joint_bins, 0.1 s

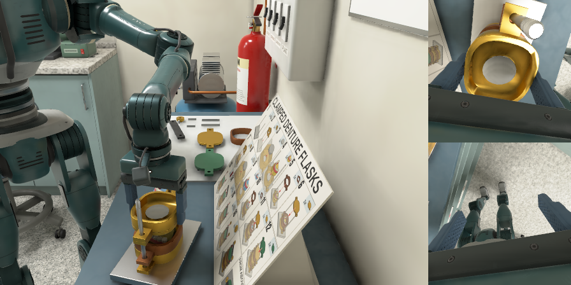R joints 119 47 -94 114 -65 98 -112, 378 -176 1225, 0 0 -100, 0 -100 0, 110. L joints 72 20 -84 66 -105 82 -9, 555 113 938, 0 -1 -100, -83 -56 0, 88. Torso joints 502. Base. Camera 1038 -150 1347, -69 58 -43, 65 76 0

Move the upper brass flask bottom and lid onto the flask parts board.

128 128 128 128 128 128 128 255 131 129 129 131 130 131 129 180 128 128 128 128
